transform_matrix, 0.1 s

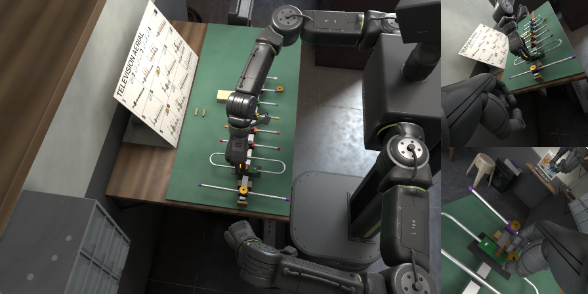R 464 165 81, -1 0 -100, -2 100 0, 16, tips 13 25 105, 20 51 105, 5 56 106, -8 35 48, -18 35 44. L 423 433 189, 0 0 -100, -51 86 0, 3, tips 15 -28 91, 15 -51 92, 5 -37 62, -9 -34 56, -18 -33 50. Base. Camera 419 700 1122, 10 -49 -87, -99 -16 -2
right matrix: -1.000 -0.017 -0.005 0.464 -0.017 1.000 -0.005 0.165 0.005 -0.005 -1.000 0.081; gripper: 0.016; thumb: 0.013 0.025 0.105; index: 0.020 0.051 0.105; middle: 0.005 0.056 0.106; ring: -0.008 0.035 0.048; little: -0.018 0.035 0.044
left matrix: -0.863 -0.505 -0.002 0.423 -0.505 0.863 -0.002 0.433 0.003 -0.001 -1.000 0.189; gripper: 0.003; thumb: 0.015 -0.028 0.091; index: 0.015 -0.051 0.092; middle: 0.005 -0.037 0.062; ring: -0.009 -0.034 0.056; little: -0.018 -0.033 0.050
base: 0.000 0.000 0.000

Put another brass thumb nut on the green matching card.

right matrix: -1.000 -0.016 0.002 0.465 -0.016 1.000 -0.003 0.165 -0.002 -0.003 -1.000 0.080; gripper: 0.001; thumb: 0.013 0.028 0.104; index: 0.020 0.052 0.105; middle: 0.005 0.051 0.104; ring: -0.008 0.035 0.051; little: -0.017 0.034 0.046
left thumb: 0.015 -0.029 0.091; middle: 0.005 -0.036 0.062
